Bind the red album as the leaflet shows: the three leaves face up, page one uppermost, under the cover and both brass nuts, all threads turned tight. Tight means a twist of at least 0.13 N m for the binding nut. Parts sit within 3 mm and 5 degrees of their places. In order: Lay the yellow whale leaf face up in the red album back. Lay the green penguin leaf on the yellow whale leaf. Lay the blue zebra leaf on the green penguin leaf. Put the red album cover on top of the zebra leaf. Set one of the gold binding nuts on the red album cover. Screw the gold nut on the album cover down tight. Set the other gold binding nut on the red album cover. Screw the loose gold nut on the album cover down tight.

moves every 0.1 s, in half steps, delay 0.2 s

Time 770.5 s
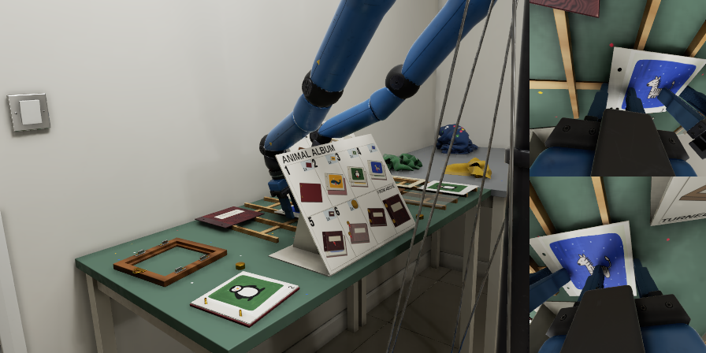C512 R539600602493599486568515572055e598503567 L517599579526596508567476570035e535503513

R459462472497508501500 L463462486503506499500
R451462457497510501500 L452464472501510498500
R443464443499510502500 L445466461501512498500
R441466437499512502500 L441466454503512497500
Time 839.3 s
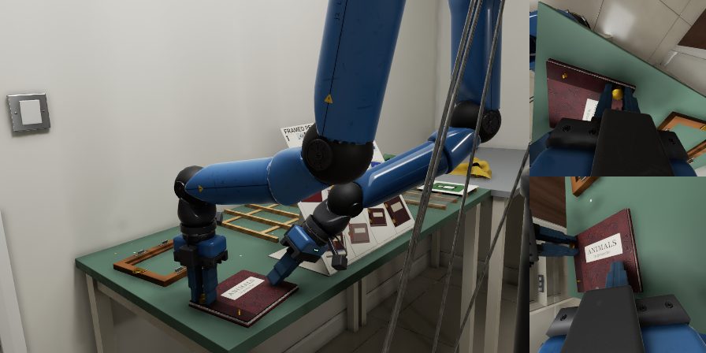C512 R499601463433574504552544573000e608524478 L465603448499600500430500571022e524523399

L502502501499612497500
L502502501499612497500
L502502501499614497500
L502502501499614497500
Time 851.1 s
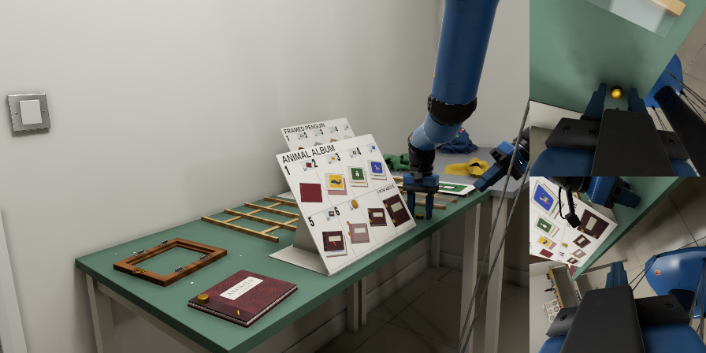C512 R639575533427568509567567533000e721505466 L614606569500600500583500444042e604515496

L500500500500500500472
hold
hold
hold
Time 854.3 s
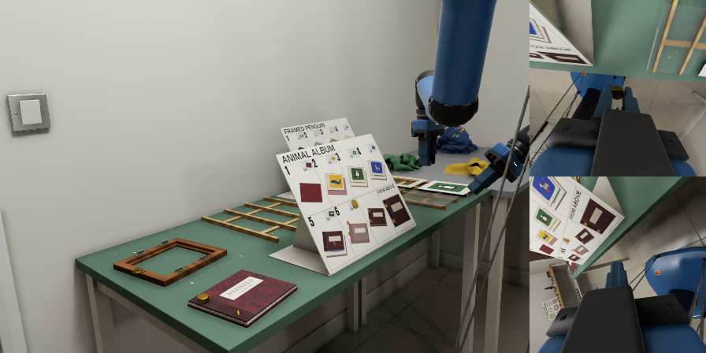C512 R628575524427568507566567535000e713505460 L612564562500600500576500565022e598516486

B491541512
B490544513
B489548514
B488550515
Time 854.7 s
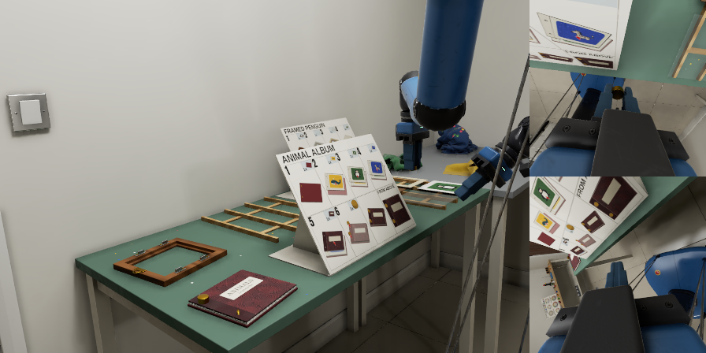C512 R612575509427568504564567537000e700505449 L595564547500600500573500568022e585516471

B488552516
B487553516
B487553515
B488553515
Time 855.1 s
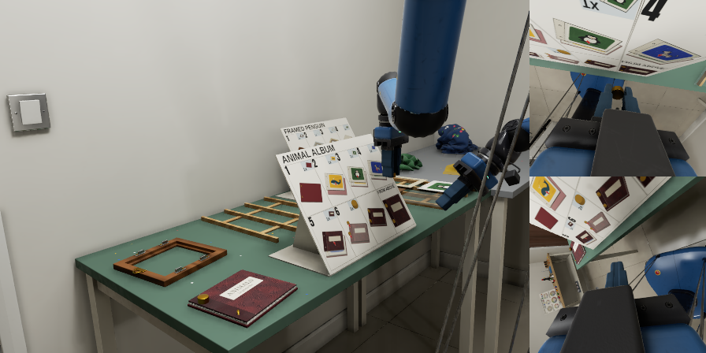C512 R595575492427568501563567540000e685505434 L576564530500600500570500571022e568516451

B488552516
B488551515
B489549514
B490546514
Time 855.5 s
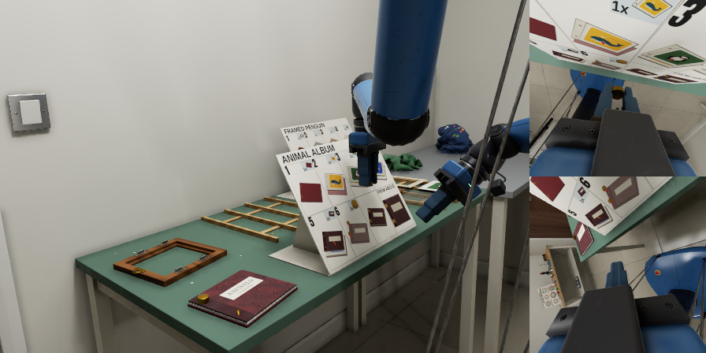C512 R575575470427568497561567543000e669505419 L554564506500600500566500575022e552516430

B490542513
B491539511
B492534510
B493529509
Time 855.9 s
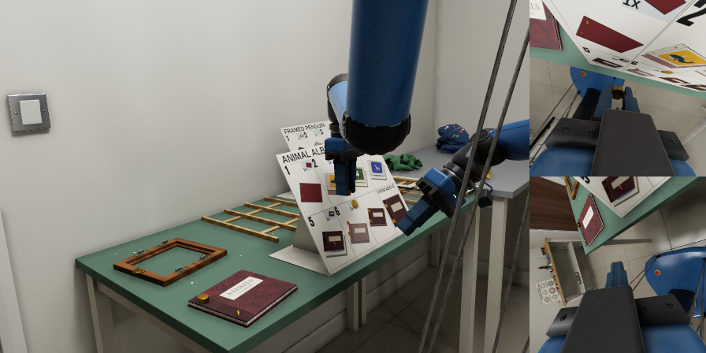C512 R561575454427568495559567546000e657505405 L539564489500600500564500577022e539516412

B494525507
B496520506
B497513504
B499507502
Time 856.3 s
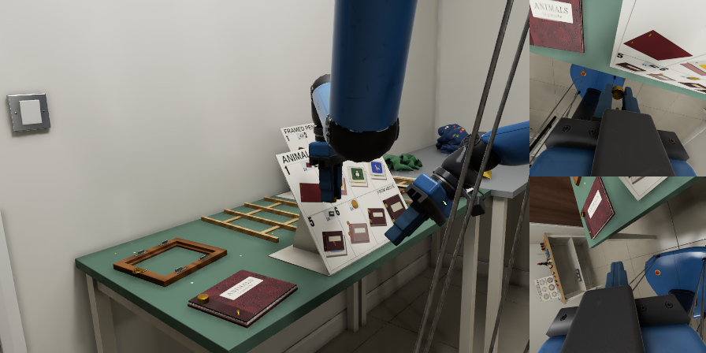C512 R555575445427568493558567547000e650505397 L532564480500600500562500578022e532516401

hold
hold
hold
hold
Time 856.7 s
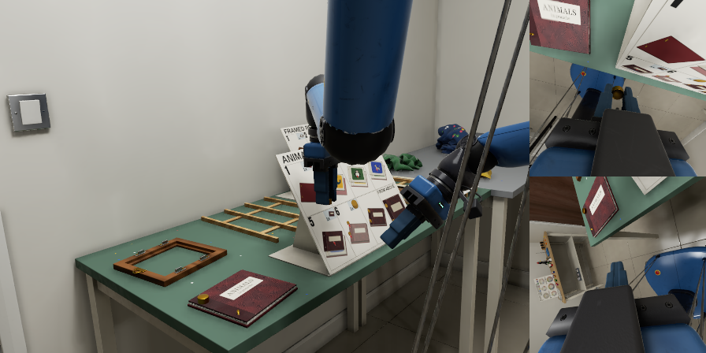C512 R554575444427568493558567547000e649505396 L531564479500600500562500579022e531516399

hold
hold
hold
hold
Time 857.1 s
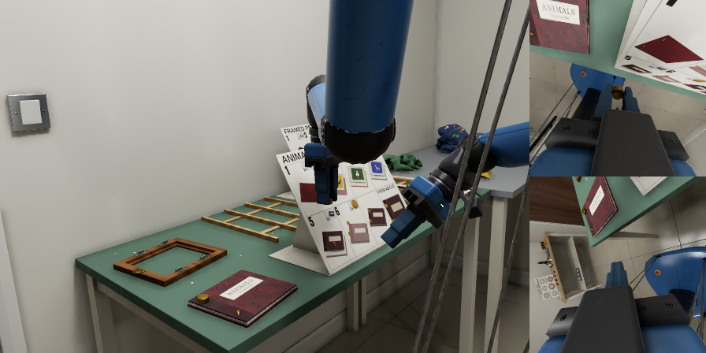C512 R554575444427568493558567547000e649505396 L531564479500600500562500579022e531516399

hold
R492502503 L494504493500490500500
R483506506503498499500 L484508485500476500500
R468512509507498498500 L474516473500458500500
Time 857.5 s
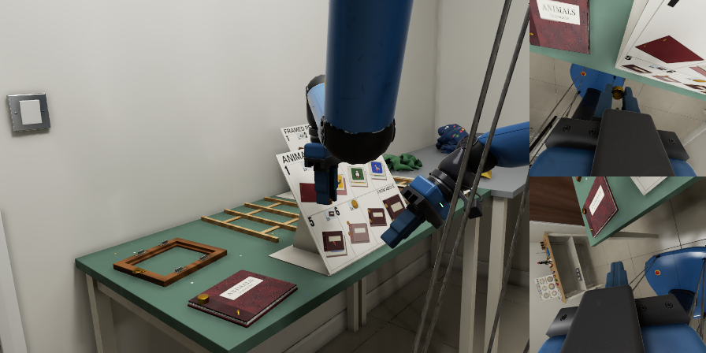C512 R553576444427568493558567547000e649505397 L530564478500600500559500581022e531516399

R453516516509496499500 L462524461500442500500
R440522521510496497500 L451532450500424500500
R430524524510496497500 L443536443500410500500
R426526524512494498500 L438538439500404500500
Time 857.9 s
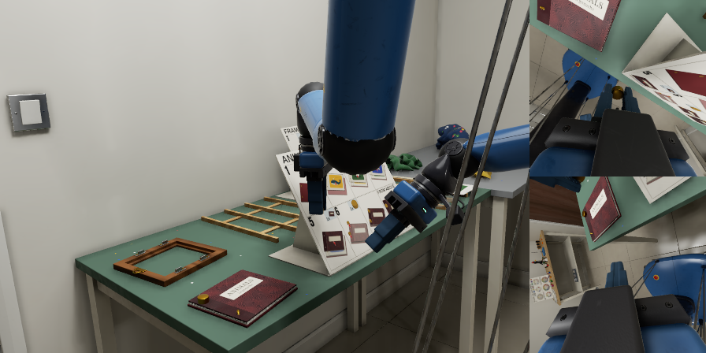C512 R541580448428570495557562553000e649511411 L521571468500600500510500599022e529519391

R424526524512494496500 L437538436500402500500
R426526524512494496500 L439538437500402500500
R426528524512494496500 L439538437499402502500
R428528525512494496500 L440540440499402502500
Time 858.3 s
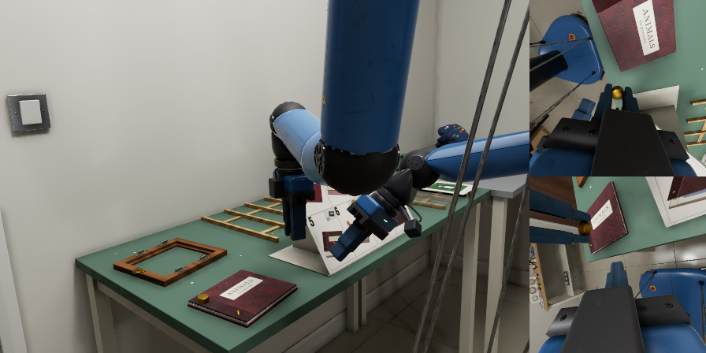C512 R524586454430571498556556561000e637519423 L507579454501600500439500579022e527522378

R428528525512494496500 L440538440499402502500
R428528525512494496500 L440538440500404500500
R430526524510494495500 L442536440500406500500
R440522521510496497500 L450532448499418502500
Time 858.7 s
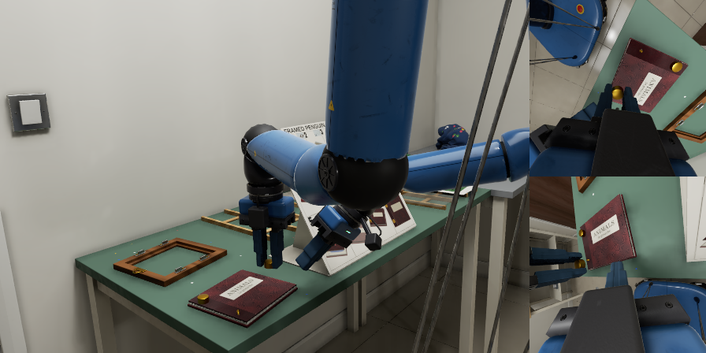C512 R508593459432573502554549569000e621523431 L493588441501600500401501516022e527524370

R450518517507496498500 L459526458499434502500
R468514511505498498500 L472516472499452502500
R480508507504498500500 L483510483499470502500
L493504491500486500500
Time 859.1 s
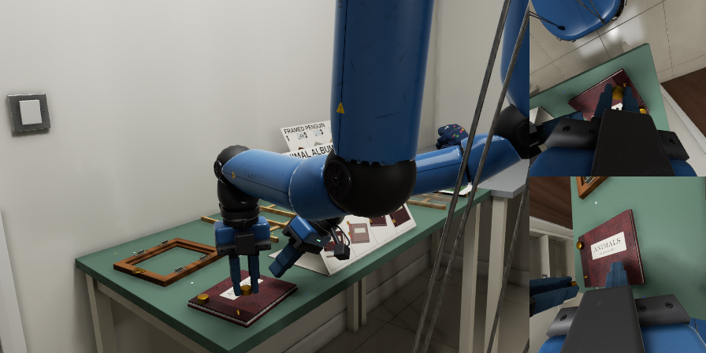C512 R498597462433574504553544572000e608524436 L485593433500600500404500471022e528524366

hold
R500498500
hold
hold
hold
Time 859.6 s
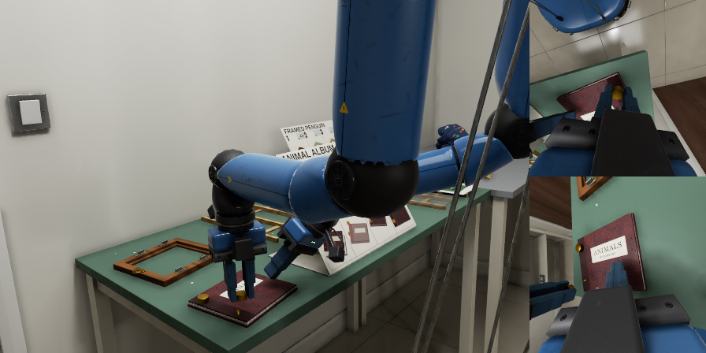C512 R497597463433574504552544573000e607524436 L485593432500600500406500467022e528524366

R499502502 L498508506
R497506501 L494516510
R495508502 L490522513
R495512502 L490528513
R497514501 L494524510
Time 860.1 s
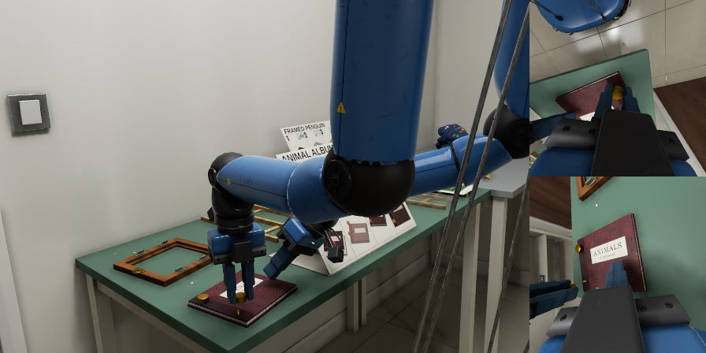C512 R497598463433574504552544573000e606524437 L484596433500600500405500467022e527524368

R500516500 L497518503
R503512499 L499512502
R504512500 L500510500
R507514498 L500508500
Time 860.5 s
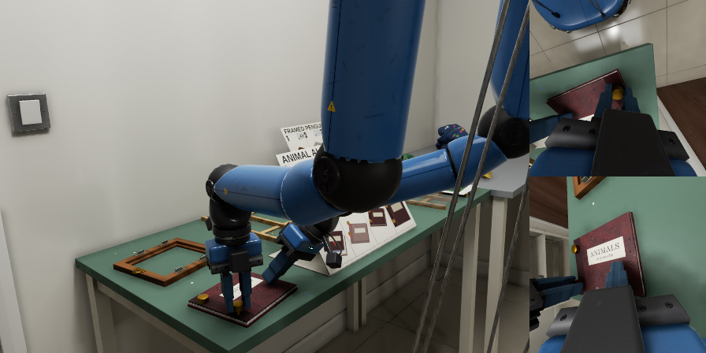C512 R496601463432574504552544573000e604524437 L482601435500600500405500467022e525524370

R507516498 L500506500
R507516498500500496500
hold
hold
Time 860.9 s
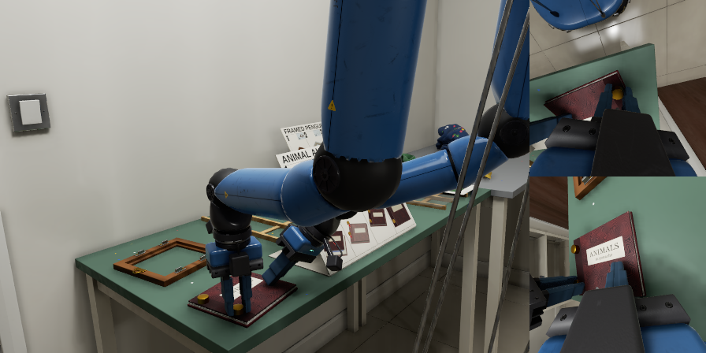C512 R496601463432573504552544573000e604524437 L482602435500600500405500467022e525523371

L500506500500550500500
L500506500500600500500
L500506500500614500500
L500506500498616499500
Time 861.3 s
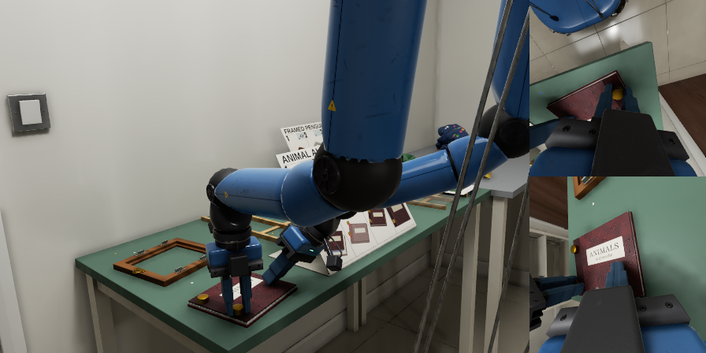C512 R496601463432573504552544573000e604524437 L482602435500600501400500493022e525524371

L500506500498618499500
L500506500500618500500
L500506500500616500500
L500504500500616500500
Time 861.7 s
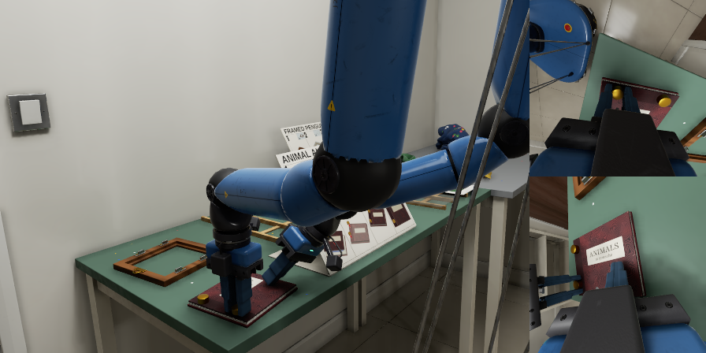C512 R496601463432573504552544573000e604524437 L482602435500600500431500573022e525524371

L500504500500618500500
L500504500498618499500
L500504500498618499500
L500504500500618500500
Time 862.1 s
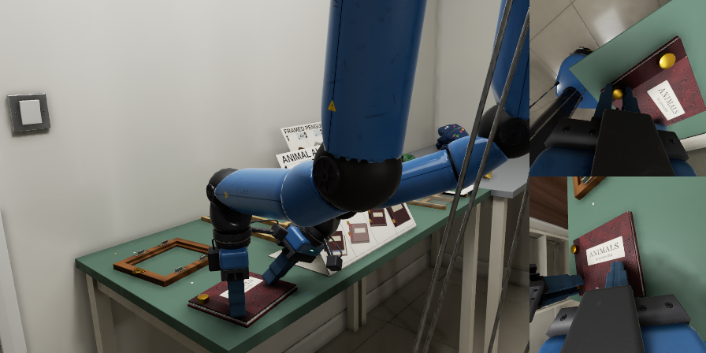C512 R496601463432573504552544573000e604524437 L482602435500600500524500597022e525524371

L500504500500616500500
L500504500500616500500
L500504500500618500500
L501504498499618502500
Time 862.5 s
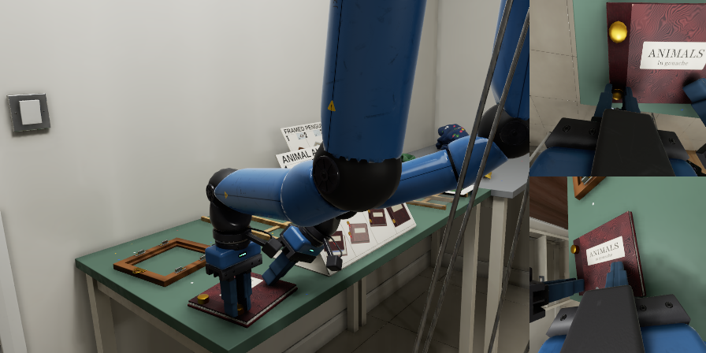C512 R496601463432573504552544573000e604524437 L482602435500600500585500552022e525524371

L501504498499616502500
L500504500498618499500
L500504500498618499500
L500504500500618500500
